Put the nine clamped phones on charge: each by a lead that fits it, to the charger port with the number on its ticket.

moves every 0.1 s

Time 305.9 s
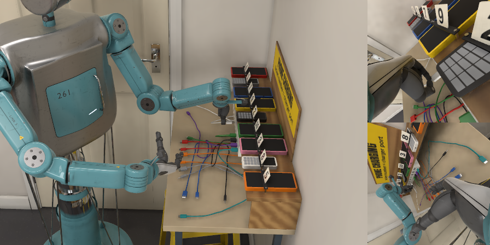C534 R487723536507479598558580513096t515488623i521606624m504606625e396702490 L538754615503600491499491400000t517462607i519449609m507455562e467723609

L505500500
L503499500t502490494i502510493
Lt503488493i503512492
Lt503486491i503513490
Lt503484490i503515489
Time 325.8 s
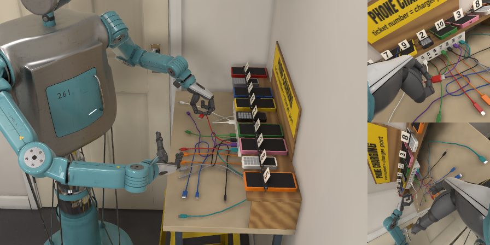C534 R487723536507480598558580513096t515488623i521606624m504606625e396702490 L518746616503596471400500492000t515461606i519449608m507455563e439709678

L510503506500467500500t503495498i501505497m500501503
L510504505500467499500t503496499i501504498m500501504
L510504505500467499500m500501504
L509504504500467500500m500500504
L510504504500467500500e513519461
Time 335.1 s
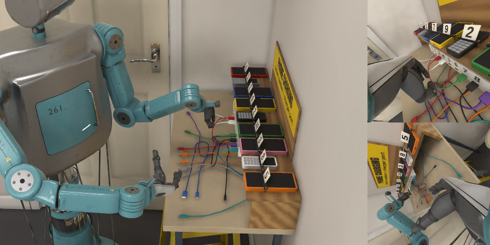C534 R486723509507480598558580513096t515488623i521606624m504606625e395702462 L526745596531595495484500401005t518467607i518438608m507456574e446732596

B536456500
B532460500
B527467501
B520476501
B511486500
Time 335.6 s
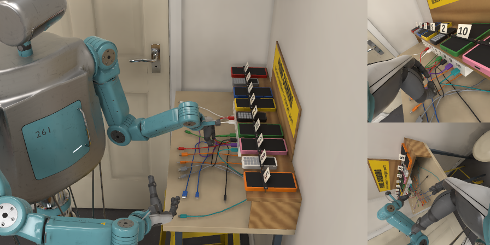C534 R485723482507479598558580513096t515488623i521606624m504606625e395702436 L525745569531595495485500401005t518467607i518438608m507456574e445732570

hold
hold
hold
hold
hold
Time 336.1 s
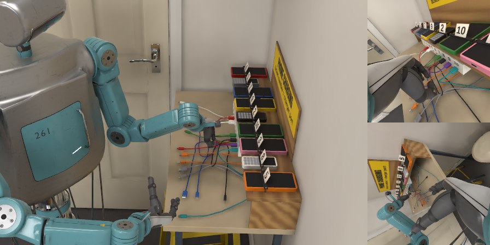C534 R485723482507480598558580513096t515488623i521606624m504606625e394702435 L525745569531595495484500401005t518467607i518438608m507456574e444732569

hold
hold
L498500500500507500500t500502500i500499500
L497500499500515500500
L495501500500522500500
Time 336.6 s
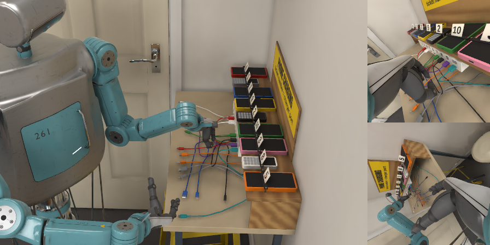C534 R485723481507479598558580513096t515488623i521606624m504606625e394702434 L524745568530595492474500403007t518468607i518438608m507456574e442732571

L494501500500527500500i500499500e483498540
L493501500500531500500e485493553
L493501499500533500500
L493501499500534500500
L493501499500534500500
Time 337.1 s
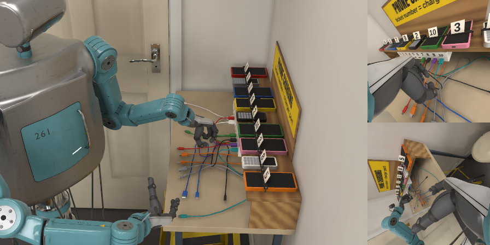C534 R485723481507479598558580513096t515488623i521606624m504606625e394702434 L520746567521595478427500432008t518469607i518437608m506456574e433728594

L493501499500533500500
L494500499499533500500
L494500499499533500500
L494501498500534500500
L494502498500534500500
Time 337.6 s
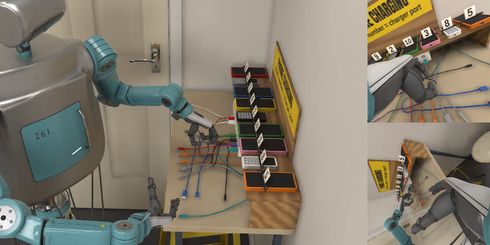C534 R485723481507479598558580513096t515488623i521606624m504606625e394702434 L516746566504596471401500487008t518469607i518437608m506456574e429716615

L495504498499533500500
L497506499499533500500
L498509499500533500500
L498510498500533500500e527473517
L497511497500533500500e529478510
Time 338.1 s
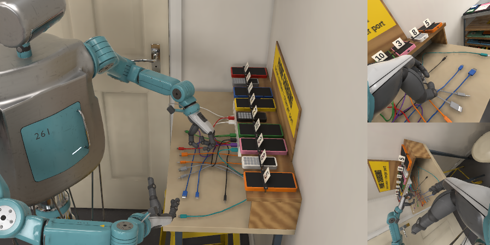C534 R485723481507480598558580513096t515488623i521606624m504606625e394702434 L513750565486596474411500546008t518469607i518437608m506456574e439700629

L497511497500534500500e531484503
L497511497500534500500e531491497
L497510497500534500500
L497510497500534500500
L497510497500533500500
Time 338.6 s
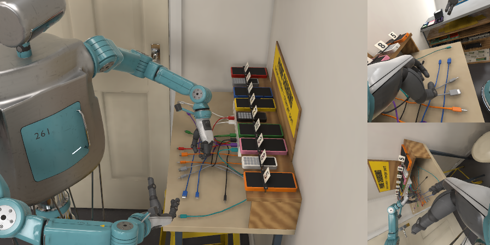C534 R485723481507479598558580513096t515488623i521606624m504606625e394702434 L511755564475596485449500586008t518469607i518437608m506456574e456695628

L497510497500533500500
L497510497500530500500
L497508497500526500500
L497506498500520500500
L498504499500514500500
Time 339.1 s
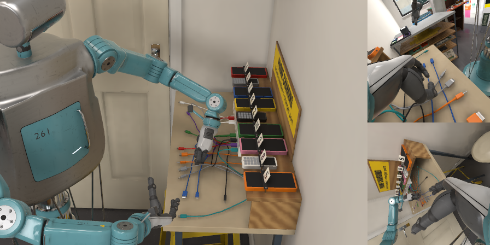C534 R485723481507480598558580513096t515488623i521606624m504606625e394702434 L509760563471596501504500600008t518469607i518437608m506456574e469696620

L499503499500507500500
hold
hold
L500500500500500500500
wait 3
L497503502500495498500
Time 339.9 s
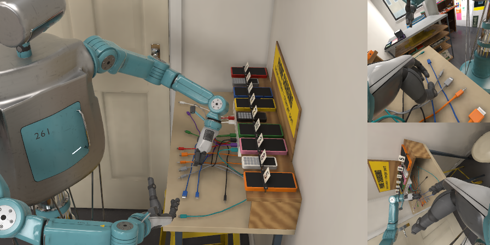C534 R485723481507479598558580513096t515488623i521606624m504606625e394702434 L509761562471596502510500600008t518469607i518437608m506456574e470697618

L493507504501489496500
L490510506501485495500
L489512506500482494500
L489513507500481494500
L490514507500483494500
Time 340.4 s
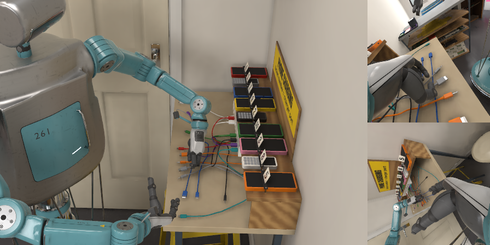C534 R485723481507479598558580513096t515488623i521606624m504606625e394702434 L504767565481598496480499598008t518469607i518437608m506456574e457697626

L494517504500489496500
L497518501500495498500
L499512500
L500504500
hold
hold
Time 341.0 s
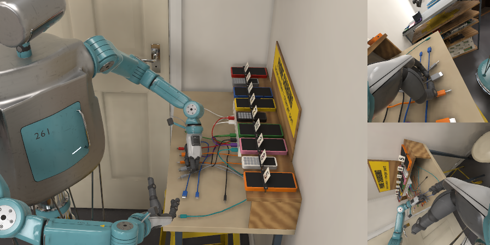C534 R485723481507480598558580513096t515488623i521606624m504606625e394702434 L503773566484599495473500596008t518469607i518437608m506456574e451700626

hold
hold
Lt500498500i500502500
Lt500495500i500505500
hold
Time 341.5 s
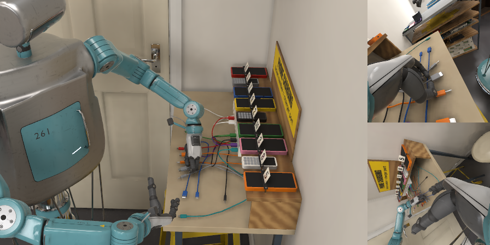C534 R485723481507480598558580513096t515488623i521606624m504606625e394702434 L503773566484599495473500596005t518467607i518438608m506456574e451700626

Li501505500
Li501505500
Lt500499500i501505500
Li500505500
Lt500500499i500502499
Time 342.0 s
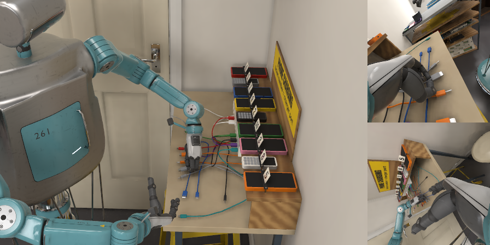C534 R485723481507479598558580513096t515488623i521606624m504606625e394702434 L503773566484599495473500596000t518465607i519445609m507456574e451700626

Lt500496497i500504497m500500497
Lt500495497i501505497
Lm500500497
Li500502499m500500497
Lt500498499m500500497
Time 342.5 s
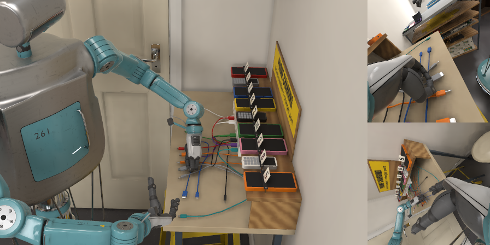C534 R485723481507479598558580513096t515488623i521606624m504606625e394702434 L503773566484599495473500596000t518463606i519448607m507456571e451700626

Li500502499m500500497
Lm500500497
Lm500500497
L500498500
L500492500
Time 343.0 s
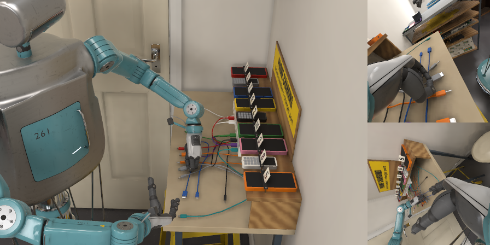C534 R485723481507479598558580513096t515488623i521606624m504606625e394702434 L503772566484599495473500596000t518463606i519447607m507456566e451700626

L500485500
L500479500
L500478500
L500482500
L500489500
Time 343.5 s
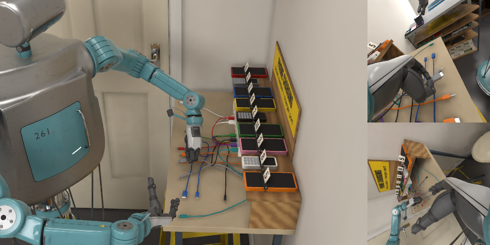C534 R485723481507479598558580513096t515488623i521606624m504606625e394702434 L503763566484599495473500596000t518463606i519447607m507456566e451696630

L500495500
hold
hold
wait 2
L503497506500493500500t501497499i501504499
L505493513499485501500t501493496i501507496
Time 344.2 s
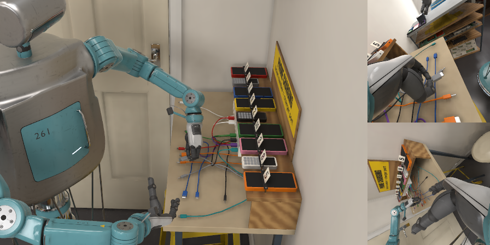C534 R485723481507479598558580513096t515488623i521606624m504606625e394702434 L504761568484598494466500594000t518463606i519448608m507456566e450695630

L506490520499478501500t501488494i502511493
L508488524499473501500m500499498e474494510
L510487527499469501500t502487493i503512492
L511486528499468501500t502486492i503513491m500499498e467504502
L511485529498467501500e465513495
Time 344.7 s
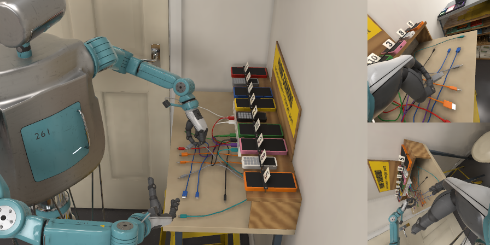C534 R485723481507480598558580513096t515488623i521606624m504606625e394702434 L509754581488598484423501564000t517462606i519448608m507455564e435694634

L510485529498467501500t502485491i503514490m500500499e469511494
L510486529499467501500t503484490i504516488
L511486529499466501500t503483490
L511488529499466501500
L510490528499467501500
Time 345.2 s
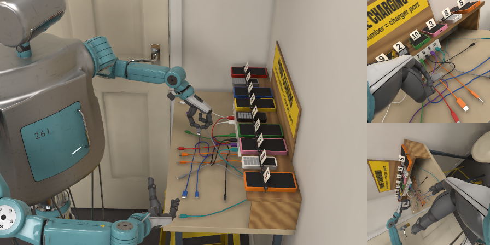C534 R485723481507479598558580513096t515488623i521606624m504606625e394702435 L515747596499597476400500508000t518462606i519447608m507455563e422699630

L511494527498467500500
L512499528498466499500
L512502528499466499500
L513503528499467499500
L513504527499467499500t502483489i504517487
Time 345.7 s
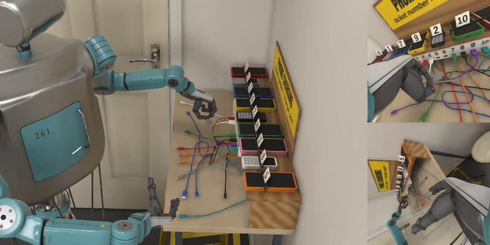C534 R485723481507480598558580513096t515488623i521606624m504606625e394702435 L521747611515596477414501449000t518462606i519447609m507455563e421711620

L512505527499466499500
L513504527499466499500
L513504526499467499500
L513505525499467499500
L513506523500467499500e531511481
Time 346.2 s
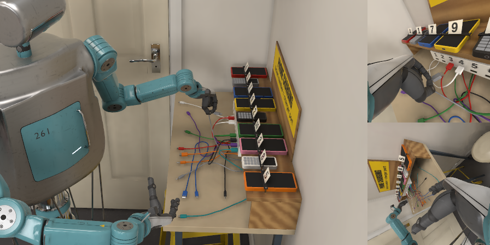C534 R485723481507480598558580513096t515488623i521606624m504606625e394702435 L527749625527595486454500411000t518461606i519447609m507455563e431721608

L513509516500470500500e532508482
L513513508500474500500e531507481
L511513502500480500500e525505483
L507510499501486500500
L503505499501493500500
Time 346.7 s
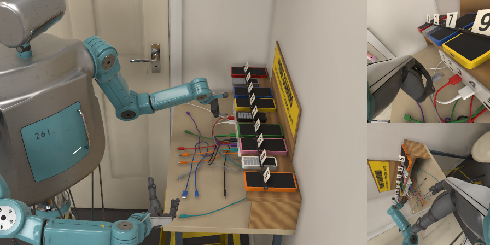C534 R485723481507480598558580513096t515488623i521606624m504606625e394702434 L533754630531595499497500400000t518461606i519447609m507455563e445724600

L501502500
hold
hold
hold
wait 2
L490498499500501500500
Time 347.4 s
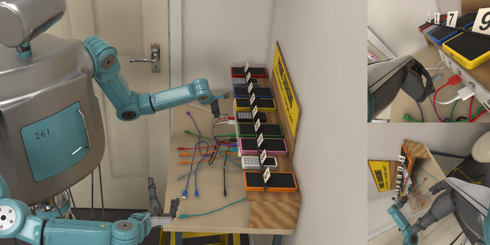C534 R485723481507479598558580513096t515488623i521606624m504606625e394702434 L533755630531595499497500400000t518461606i519447609m507455563e446724599

L480496497500504501500
L476494489501515501500
L480493481501527501500
L485494477501532501500e463491521
L489495475501534501500e469486524
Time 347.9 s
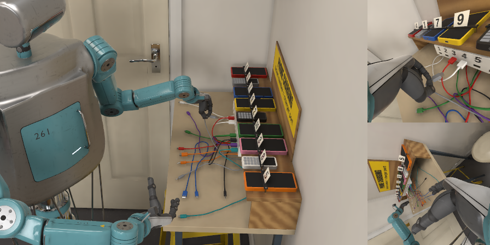C534 R485723481507479598558580513096t515488623i521606624m504606625e394702434 L523751621527596490459502409000t518461606i519447609m507455563e429723604

L491495474500534502500e474483524
L492494474500534502500e480481525
L493494475501534501500e484478526
L493494475501534501500
L492494474500534501500
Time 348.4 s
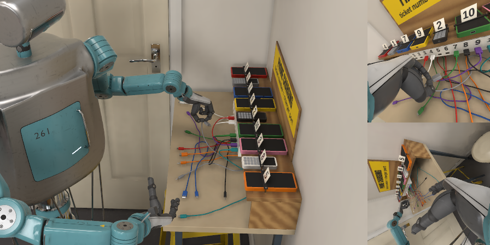C534 R485723481507479598558580513096t515488623i521606624m504606625e394702435 L518749607514597479414502449000t517461606i519447609m507455563e419713617

L492495473500535501500
L493498474500535501500
L493501474501534501500
L492506474501534500500
L491509473501534500500e512489510
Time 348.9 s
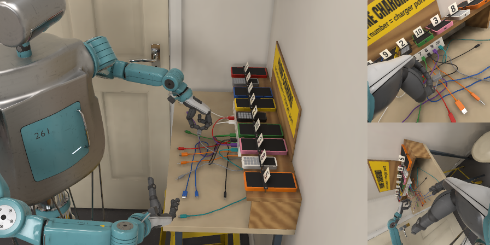C534 R485723481507479598558580513096t515488623i521606624m504606625e394702435 L513749593499597478400501509000t517461606i519447609m507455563e421699630

L491511473501534500500e515494506
L492511473501534499500
L491512474501533499500
L490513474501533499500
L490513474501534499500
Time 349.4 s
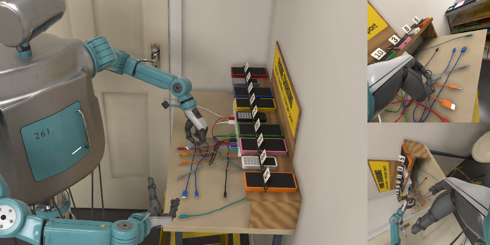C534 R485723481507480598558580513096t515488623i521606624m504606625e394702434 L508756579488598484424501565000t517461606i519447609m507455563e432695633

L491512473501534499500
L491511474501533499500
L491510476501531499500
L493508481501524500500
L495506486501517500500
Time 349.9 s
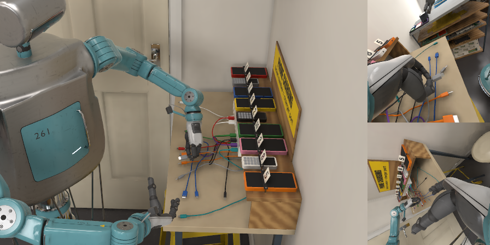C534 R485723481507480598558580513096t515488623i521606624m504606625e394702434 L504761567483598494468500595000t517461606i519447609m507455563e448694631

L497503493500509500500
L499501498
hold
L500500500500500500500
hold
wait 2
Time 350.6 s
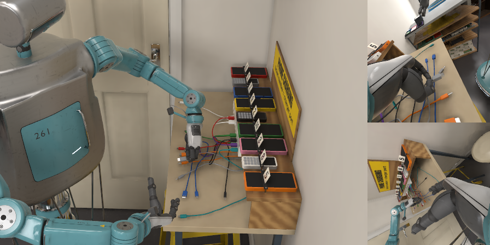C534 R485723481507479598558580513096t515488623i521606624m504606625e394702434 L503762566483598495473500596000t517461605i519447609m507455563e451695630

L504509500499500503500
L506518499498500506500
L499525496498500506500
L488526495499500504500
L483521495500500502500
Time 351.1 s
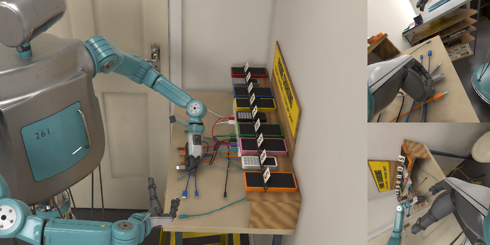C534 R485723481507480598558580513096t515488623i521606624m504606625e394702434 L501772564475597493473500596000t517461605i519447609m507455563e453700626

L485514496500500501500
L491507497
Lt503486492
Lt503488494i503513492
Lt502491496i502510494m500500501
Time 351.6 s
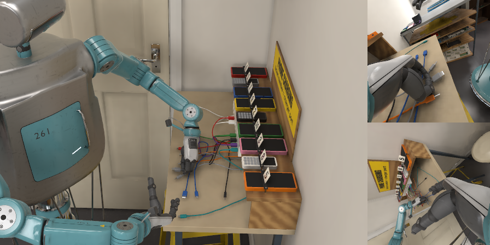C534 R485723481507480598558580513096t515488623i521606624m504606625e394702435 L498774563475596492473500596000t517458604i519450607m507455563e451701626

Lt502493497i502508495m500500502
Lt502494498i502507496
Lt501499499i500501498m500501503
Lt501506503i499493500m499500504
Lt501510503i499488501m499501508
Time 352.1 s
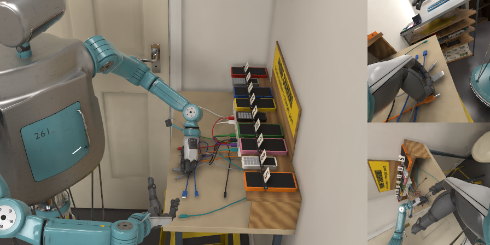C534 R485723481507479598558580513096t515488623i521606624m504606625e394702435 L498774563475596493473500596000t517460604i519446607m506456567e451701626

Lt500511504i498488501
Lt500511504i499490501
Lt500509503i499493500m500500502
Lt500507502m500500502
L500499501t500503500
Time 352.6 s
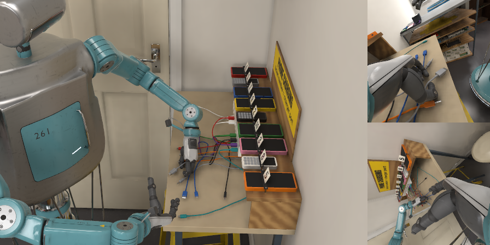C534 R485723481507479598558580513096t515488623i521606624m504606625e394702435 L498774563475596493473500596011t518471607i518434608m506457574e451701626

L500493501
L500486501t500499500i500501500
L500480500t500498500i500503500
L500478499t500497500
L501482499i500503500
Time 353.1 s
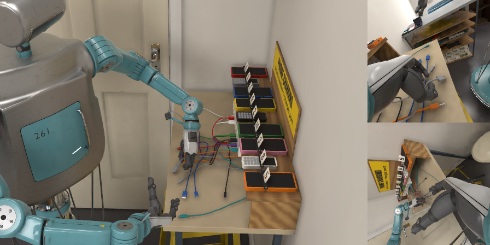C534 R485723481507479598558580513096t515488623i521606624m504606625e394702434 L498766563475597493473500596009t518470607i517435608m506457574e451697628

L500487500
L500493500
hold
L500500500
hold
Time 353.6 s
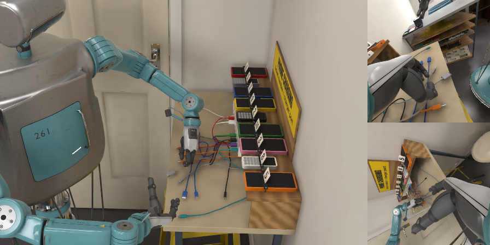C534 R485723481507479598558580513096t515488623i521606624m504606625e394702434 L498763564475596493473500596008t518469607i518436608m506457574e451696629

hold
L504498501500502501500
L510495501500505501500
L513494501500507502500
L511496501499507502500
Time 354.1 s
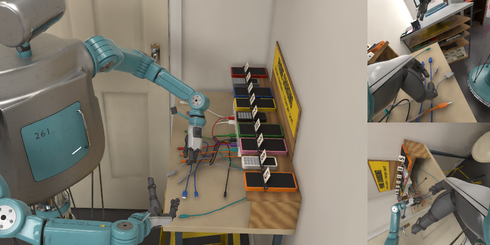C534 R485723481507480598558580513096t515488623i521606624m504606625e394702434 L502761564472596494480500598008t518469607i518436608m506457574e455695628

L507498501499505501500
L503499500500502501500
hold
hold
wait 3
L495502499501496498500
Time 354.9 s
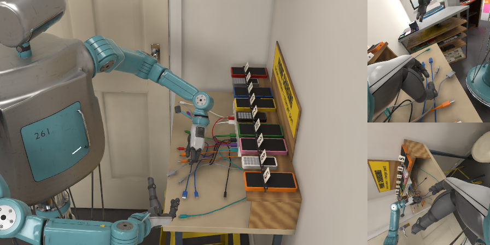C534 R485723481507479598558580513096t515488623i521606624m504606625e394702434 L503761564471596495483500599008t518469607i518436608m506457574e458695627

L491505498502492495500
L487507497502489493500
L485507496502487493500
L485507496503486492500
L485508496503486492500e473500507
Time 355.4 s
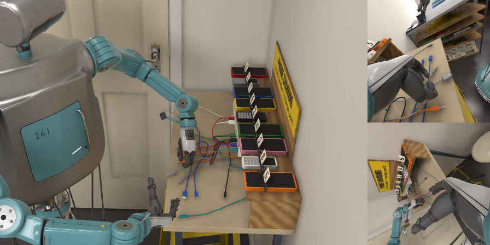C534 R485723481507479598558580513096t515488623i521606624m504606625e394702435 L497764563481598494466499594008t518469607i518436608m506457574e446696631

L485510496502487493500
L487513496502489494500
L492515497501493496500
L497514498
L500509500500500499500
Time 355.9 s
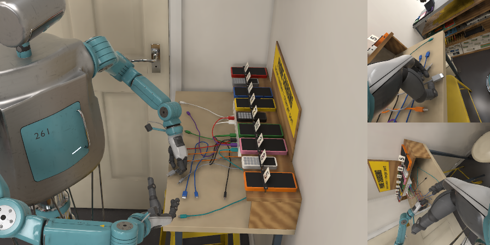C534 R485723481507479598558580513096t515488623i521606624m504606625e394702435 L492771561492600495449500586008t518469607i518436608m506457574e435700630

hold
hold
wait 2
Li501503500
Lt500497500i501505500
hold
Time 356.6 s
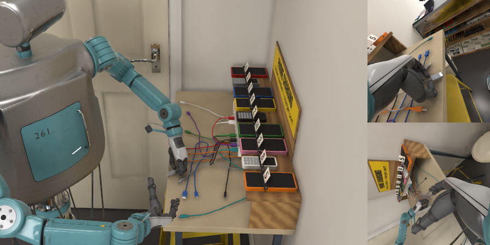C534 R485723481507479598558580513096t515488623i521606624m504606625e394702435 L492772561493600496449500586006t518468607i518439608m506457574e435700630

Lt500496500i500505500
Li500505500
Li500505500
Lt500498500i501505500
Lt500501499i500501499
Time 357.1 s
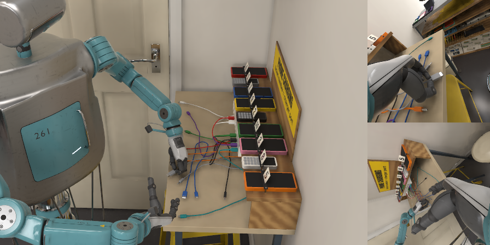C534 R485723481507479598558580513096t515488623i521606624m504606625e394702435 L492772561493600496449500586000t518465607i519445609m506457574e435700630

Lt500498498i501504498m500500498
Lt500496497i500504497m500500497
Lt500499500i500502500m500500501
Lm500500502
Lt500499500i500501500m500500501
